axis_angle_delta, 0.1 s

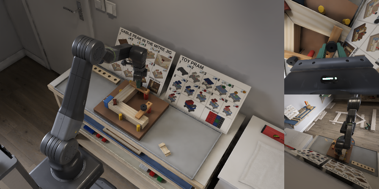R 650 17 134, 0 0 -100, 90 44 0, 34. Base. Camera -173 -611 1226, 53 39 -75, 59 -80 0

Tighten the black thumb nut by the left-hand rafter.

position: 0.0 0.0 0.0; rotation: 0.00 0.00 -1.00 26.0; gripper: 2.6
base: 0.0 0.0 0.0
